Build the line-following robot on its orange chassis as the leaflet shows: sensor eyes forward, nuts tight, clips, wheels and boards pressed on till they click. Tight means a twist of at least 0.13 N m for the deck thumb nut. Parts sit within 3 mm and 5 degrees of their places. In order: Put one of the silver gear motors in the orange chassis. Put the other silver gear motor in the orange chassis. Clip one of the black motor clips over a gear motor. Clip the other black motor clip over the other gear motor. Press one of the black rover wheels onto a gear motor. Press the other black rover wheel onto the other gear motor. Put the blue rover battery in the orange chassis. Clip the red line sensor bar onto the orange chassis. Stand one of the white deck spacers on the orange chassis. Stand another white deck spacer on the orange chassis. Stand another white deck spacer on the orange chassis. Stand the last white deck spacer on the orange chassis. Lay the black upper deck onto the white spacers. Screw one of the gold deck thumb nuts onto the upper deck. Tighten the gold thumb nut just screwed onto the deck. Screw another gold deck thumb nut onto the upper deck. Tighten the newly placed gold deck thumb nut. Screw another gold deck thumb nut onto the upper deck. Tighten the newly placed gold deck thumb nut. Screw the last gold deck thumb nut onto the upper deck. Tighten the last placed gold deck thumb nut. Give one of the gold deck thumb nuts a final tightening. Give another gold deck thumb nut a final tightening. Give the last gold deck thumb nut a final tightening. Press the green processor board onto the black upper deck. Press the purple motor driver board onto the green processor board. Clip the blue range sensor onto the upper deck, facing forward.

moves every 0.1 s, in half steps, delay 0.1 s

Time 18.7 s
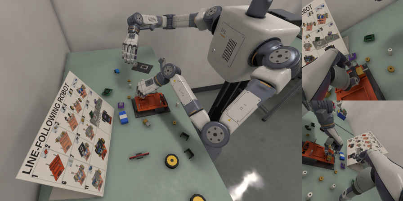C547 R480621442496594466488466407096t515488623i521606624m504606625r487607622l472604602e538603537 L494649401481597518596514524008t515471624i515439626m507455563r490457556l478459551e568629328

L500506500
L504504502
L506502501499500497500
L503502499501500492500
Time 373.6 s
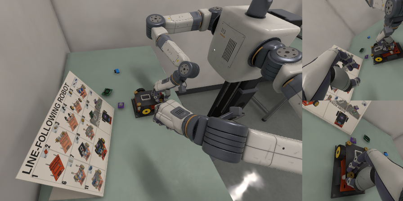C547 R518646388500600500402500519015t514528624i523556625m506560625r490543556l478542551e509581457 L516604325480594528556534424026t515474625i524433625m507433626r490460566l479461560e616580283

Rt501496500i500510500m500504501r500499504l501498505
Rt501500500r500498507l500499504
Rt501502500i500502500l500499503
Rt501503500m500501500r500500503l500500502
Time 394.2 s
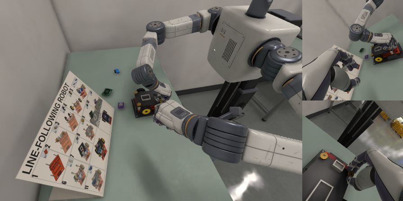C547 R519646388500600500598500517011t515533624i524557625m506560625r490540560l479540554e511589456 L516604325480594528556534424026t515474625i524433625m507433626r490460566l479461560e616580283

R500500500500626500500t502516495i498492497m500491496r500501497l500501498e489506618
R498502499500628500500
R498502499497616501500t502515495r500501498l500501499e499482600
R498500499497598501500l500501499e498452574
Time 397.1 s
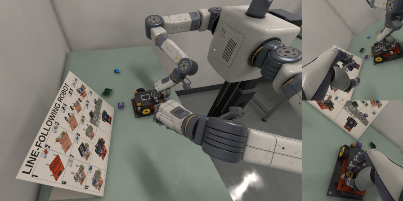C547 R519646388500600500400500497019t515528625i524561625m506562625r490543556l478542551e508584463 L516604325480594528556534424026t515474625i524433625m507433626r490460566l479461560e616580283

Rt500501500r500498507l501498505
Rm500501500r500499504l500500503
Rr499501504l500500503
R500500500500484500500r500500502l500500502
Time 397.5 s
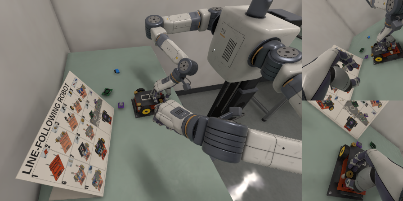C547 R519646388500600500400500497025t515526624i524567625m506566625r490541563l478540556e508584463 L516604325480594528556534424026t515474625i524433625m507433626r490460566l479461560e616580283

R500500500500440500500r500499503e492472547
R500500500500400500500l501500501
R499500502501378498500l501500501e493460609
R501500503499378497500e499460600
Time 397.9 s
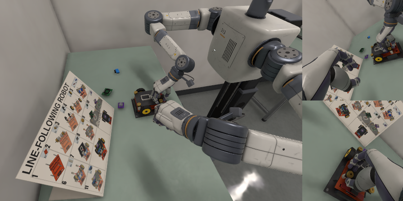C547 R519647388500600501408500461025t515527624i524567625m506567625r490540566l478540558e507580472 L516604325480594528556535425026t515474625i524433625m507433626r490460566l479461560e616580283

R502498501498386499500l500499501
R503500499498394499500e506438540
R501498498498412499500e507424510
R499496497496436498500
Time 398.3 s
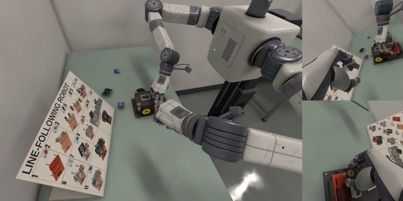C547 R519647389500600502467501406025t515527624i524567625m506567625r490540566l478539559e507570487 L516604325480594528556534424026t515474625i524433625m507433626r490460566l479461560e616580283

R498498499498446499500
R496500500498450499500t499499500
R496500500500450500500e495540511
R498500499501444498500t498497500e492594523
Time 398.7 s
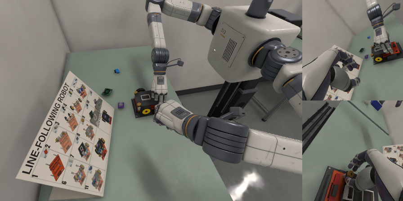C547 R519646388499600500509500400023t516529624i524567625m506567625r490540566l478539560e508560484 L516604325479594528556534425026t515474625i524433625m507433626r490460566l479461560e616580283

R499502502499432497500t498497500e496626518
R501502503499424497500e502622496
R499502502500414500500e505598465
R500502500500396500500t500496501
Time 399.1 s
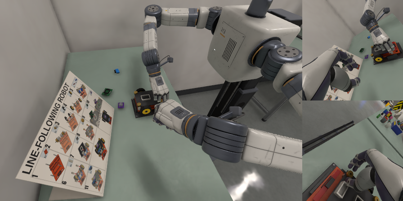C547 R519646388500600500551500414023t515529624i524567625m506567625r490540566l478539560e508582487 L516603325480594528556534424026t515474625i524433625m507433626r490460566l479461560e616580283

R500500500500382500500t500496501
R501500498500376500500t501500500e505502386
R501498498500374500500e510482380
R501498498502374501500t501502500e516468380
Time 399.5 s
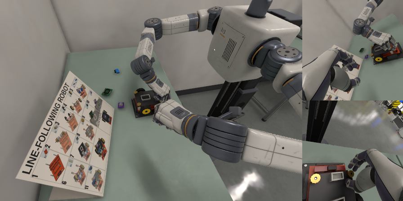C547 R519647389500600499597500477027t514525625i524567625m506567625r490540566l478539560e508590470 L516604325480594528556534424026t515474625i524433625m507433626r490460566l479461560e616580283

R500498500502374501500
R498500499501374503500
R498500499503396503500
R498500499503444503500
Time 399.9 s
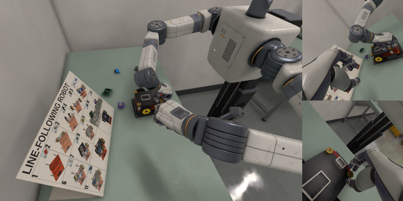C547 R519646388501600499579500562025t515527625i524567625m506567625r490540566l478539560e512586449 L516604325480594528556534424026t515474625i524433625m507433626r490460566l479461560e616580283

hold
hold
hold
Rt500505500i499496500m500496500
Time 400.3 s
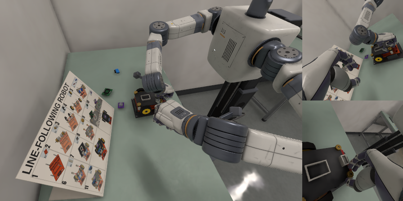C547 R519646389500600500561500579025t515527625i524567625m506567625r490540566l478539560e514585444 L516604325480594528556534424026t515474625i524433625m507433626r490460566l479461560e616580283

hold
Rt500505500i500496500m500495500
Ri500496500m500496500
Rt500500499i500496500m500496500
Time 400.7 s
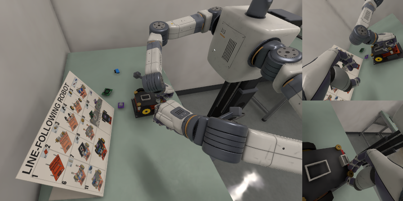C547 R519646388500600500561500579017t515531625i524563625m506563625r490540566l478539560e514585444 L516604325480594528556534424026t515474625i524433625m507433626r490460566l479461560e616580283

Ri500495500m500495500
Ri500495500m500501500
Ri500495500
Rt500503500i500499500m500497499
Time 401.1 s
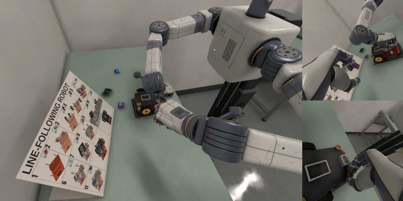C547 R519646389500600500561500579015t515530624i524558626m506560626r490540566l478539560e514585444 L516604325480594528556534424026t515474625i524433625m507433626r490460566l479461560e616580283

Rt501509498i499497498m500494498r500500498l501500498
R500500500500506500500t501508498r500500497
R500500500500544500500t501509498i499496498m500495498l501501497
R500500500500590500500t501510497i499495498m500494497r500500497e484518552
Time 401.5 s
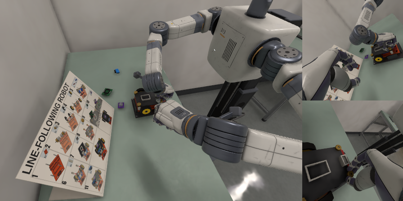C547 R519646388500600500562500578012t515531624i524558625m506560625r490540564l479539558e514585445 L516604325480594528556534424026t515474625i524433625m507433626r490460566l479461560e616580283

R500502500500618500500t501511497r500500497l501500497
R500500500500626500500t501512496i499494498m499493497r500500497l500500498e477516597
R500500500498626499500t502513496m499491497r500500497l500500498
R500500500498626499500t502515495i498493497r500500497l500500498e486508621
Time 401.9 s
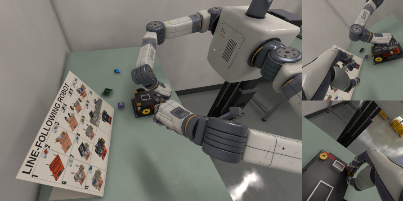C547 R519647388499600501599501516011t515532624i524557625m507560625r490540561l479539555e510589458 L516604325479594528556534424026t515474625i524433625m507433626r490460566l479461560e616580283

R500500500498624499500l500501498
R500500500499624502500r500501498l500501498e498486613
R500500500497608501500e499462587
R500500500497590501500e497430556
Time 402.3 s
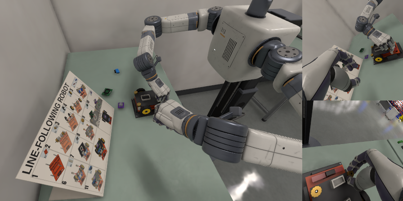C547 R519647388500600501575501433010t514533623i524558625m506559625r490540558l479540552e508589481 L516604325479594528556534424026t515474625i524433625m507433626r490460566l479461560e616580283

R498500499498576499500t503514496m500491496r499501499l500501499e497398523 Le500500500
R498500499500570500500
R497500501500566500500
R499500502500560500500r500501499e503468499
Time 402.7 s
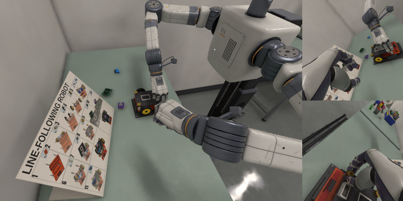C547 R519647388500600501525501403011t516533624i524558625m506559625r490541557l478541551e507571488 L516604325480594528556534425026t515474625i524433625m507433626r490460566l479461560e616580283

R499502502500558500500
R499502502500564500500
R499500502500576500500
R498500499499586502500
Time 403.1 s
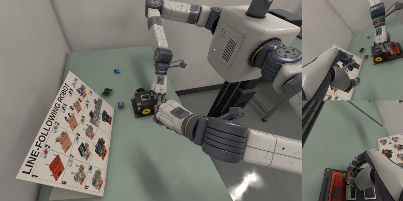C547 R519647388500600501482501402011t516533624i524558625m506559625r490542556l478542551e508569488 L516604325480594528556534424026t515474625i524433625m507433626r490460566l479461560e616580283

R498500499499598502500
R497500501499610502500e498546427
R497502501500620500500e501534400
R497500501502626501500
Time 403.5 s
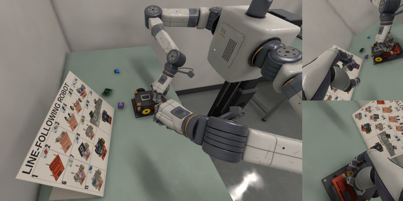C547 R519647388500600500424500435011t516533624i524558625m506559625r490542556l478542551e507580480 L516603325480594528556534424026t515474625i524433625m507433626r490460566l479461560e616580283

R497500501502600501500
R499500502502552501500t500515495i499493498m499493497r500501500
R499500502502516501500
hold
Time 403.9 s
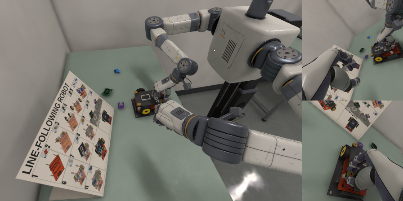C547 R519647388500600499400500496011t515532624i524557625m506558625r490542556l478542551e508587464 L516604324480594528556534424026t515474625i524433625m507433626r490460566l479461560e616581283

hold
Rt501511496i498495498m500495497
Rt500504499i499498499m500498499
Rt500499500i500501500m500501500
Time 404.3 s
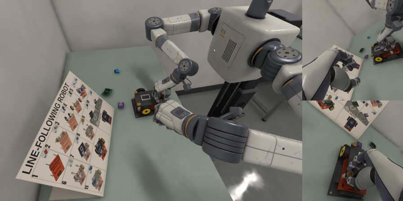C547 R519647388500600500400500497011t515532624i524557625m505558625r490543556l478542551e509587463 L516604325480594528556534424026t515474625i524433625m507433626r490460566l479461560e616581283

Rt500497500i501503500m500503500
Rt500496500i500505500m500505500
Rt500495500i500508500m500508500r500498503l500498504
R500500500r500497504l500499503
Rt500499500m501503500r500498506l501498506
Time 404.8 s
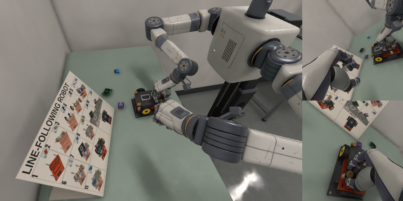C547 R519647388500600500400500497021t515527624i524563625m505563625r490542557l478541552e509586463 L516604325480594528556534424026t515474625i524433625m507433626r490460566l479461560e616581283

Rt500501500
Rl500500503
R500500500500492500500i499500500r500500502l500500502
R500500500500454500500r500500502l500500502e492480542
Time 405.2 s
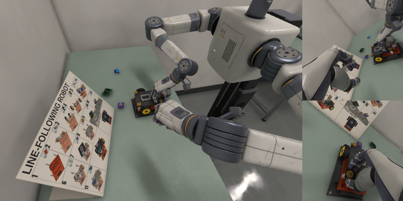C547 R519647388500600500400500497025t515527624i524567625m506567625r490540563l479539557e509586463 L516604325480594528556534424026t515474625i524433625m507433626r490460566l479461560e616581283

R500500500500410500500r500500502
R499500502498386499500r500500502e492458602
R501500503498384499500
R500498500498390499500e502456580
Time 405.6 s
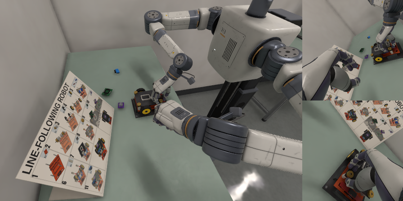C547 R519647388500600501415501447025t515527624i523567625m506567625r490540565l478539559e507581476 L516604325480594528556534425026t515474625i524433625m507433626r490460566l479461560e616580283

R503500499498394499500
R501500498498410499500e505434524
R500498500498428499500
R498496499498440499500 L500500500
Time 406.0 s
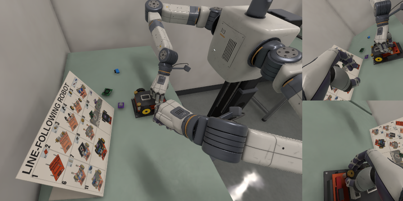C547 R520647388500600501472501404025t515527624i523567625m506566625r490540566l478539559e507571488 L516604325480594528556534424026t515474625i524433625m507433626r490460566l479461560e616580283

R498500499499446497500
R496500500500446500500e499512497
R496500500500442500500t497498500e495570515
R499500502499438497500t497497501e497604521
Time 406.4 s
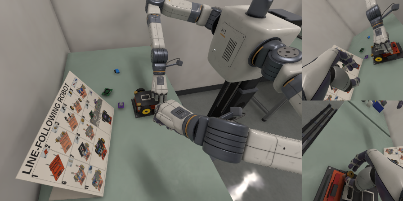C547 R519646388499600501512501401023t516529624i523567625m506566625r490540566l478539559e508564486 L516604325479594528556534425026t515474625i524433625m507433626r490460566l479461560e616580283

R499500502499436497500e500606504
R499502502500424500500t498496501e505612478
R500504500500406500500
R500502500500388500500
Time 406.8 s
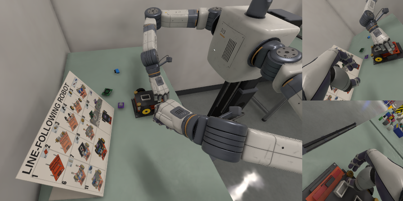C547 R519646388500600500556501417023t514528624i523567625m506566625r490540566l478539559e508585486 L516604325480594528556534424026t515474625i524433625m507433626r490460566l479461560e616580283

R498500499500382500500t500498500
R501500498500382500500t501501500e507498387
R503500499502382501500e511478387
R500498500502380501500e517468389
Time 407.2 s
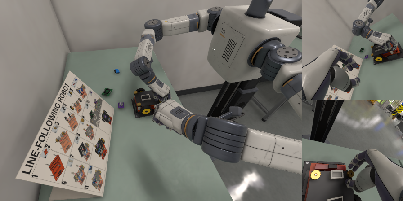C547 R519647388500600499599500483027t514525625i523567625m506566625r490540566l478539559e509591468 L516604325480594528556534424026t515474625i524433625m507433626r490460566l479461560e616580283

R498498499502382501500t501501500
R498500499502408501500
R500500500501454503500
R497500501501486503500
